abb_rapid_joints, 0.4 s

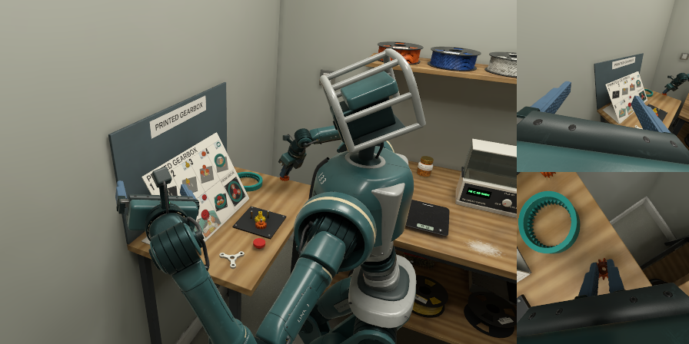R joints 73 95 -85 123 -116 65 58, 390 -451 884, 37 -16 -91, -39 -92 0, 17. L joints 20 63 47 104 -63 83 -34, 372 420 1272, 72 -69 -7, -68 -69 -24, 110. Torso joints 355. Base. Camera -56 929 1653, 34 -82 -47, -92 -39 3
T_ROB_R: MoveAbsJ [73.2,94.7,-85.4,122.6,-116.2,65.3,58.1], vmax, fine, tool0;
T_ROB_R: g_MoveTo 16.7;
T_ROB_L: MoveAbsJ [20.3,62.6,47.0,103.8,-62.8,83.1,-33.8], vmax, fine, tool0;
T_ROB_L: g_MoveTo 110.0;
Set_torso [354.7];
Set_base [0.0,0.0,0.0];

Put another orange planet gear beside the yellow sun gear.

T_ROB_R: MoveAbsJ [74.8,87.4,-80.2,130.2,-115.6,75.1,63.7], vmax, fine, tool0;
T_ROB_R: g_MoveTo 0.0;
Set_base [-0.1,0.1,0.0];
